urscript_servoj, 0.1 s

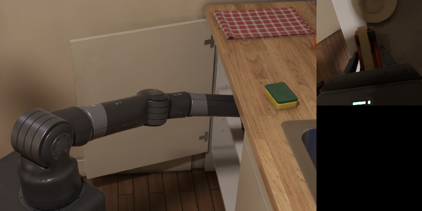R joints -6 109 -93 39 -46 -65 94, 891 -133 53, 45 25 -86, 64 -76 11, 65. Camera -480 -830 1260, 61 53 -59, 65 -76 -1
servoj([-0.0982, 1.9015, -1.6157, 0.6787, -0.7983, -1.1417, 1.6402])
rq_move(105)

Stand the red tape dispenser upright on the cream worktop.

rq_move(189)
